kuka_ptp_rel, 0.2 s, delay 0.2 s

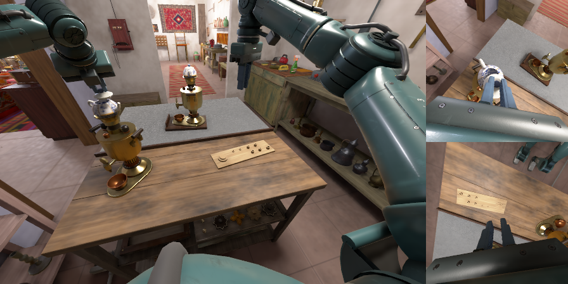R joints 113 23 -90 44 99 -112 -12, 582 -241 405, -1 0 -100, -57 82 1, 17. L joints 115 31 -97 77 72 -82 -115, 647 220 410, 63 22 -74, 34 -94 1, 13. Torso joints 402. Base. Head -14 38. Camera 113 -21 552, 76 -19 -62, -24 -97 0

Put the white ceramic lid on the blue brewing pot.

R: PTP_REL {A1 0.07, A2 -0.04, A3 0.01, A4 -0.10, A5 0.00, A6 -0.07, A7 -0.05}
L: PTP_REL {A1 -0.01, A2 -0.02, A3 -2.10, A4 -1.36, A5 0.76, A6 2.32, A7 -0.66}
L: GRIP(0.0)
